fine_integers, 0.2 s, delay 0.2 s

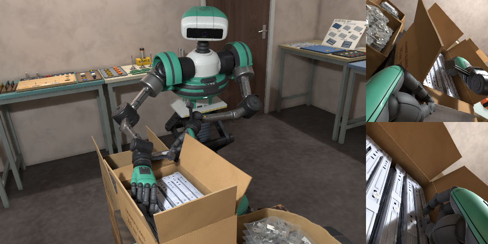R 671 -548 877, 41 -30 -86, 89 -10 45, 0, tips 18 54 117, 21 78 126, 6 43 74, -10 41 65, -22 40 59. L 446 -360 923, 15 -97 -21, -98 -18 11, 0, tips 15 -44 124, 17 -53 126, 7 -45 63, -10 -43 56, -22 -42 51. Base. Camera 1391 -743 1483, -83 38 -40, 44 90 -5
67053,-54827,87660,20092,16847,1644,0,1801,5433,11742,2099,7768,12637,649,4343,7375,-989,4088,6478,-2197,3980,5859,44627,-36011,92330,15398,-11731,11270,0,1519,-4375,12370,1672,-5254,12564,657,-4475,6291,-1036,-4279,5574,-2208,-4159,5075,0,0,0

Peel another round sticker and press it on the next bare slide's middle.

67159,-54944,87705,20135,16870,1589,0,1650,5409,11817,2099,8168,12637,650,4344,7342,-989,4087,6461,-2183,3985,5860,44649,-36059,92291,15426,-11717,11274,0,1823,-6773,11177,2165,-2638,11222,656,-4480,6286,-1069,-4225,5625,-2147,-4170,5147,-12,-4,-6
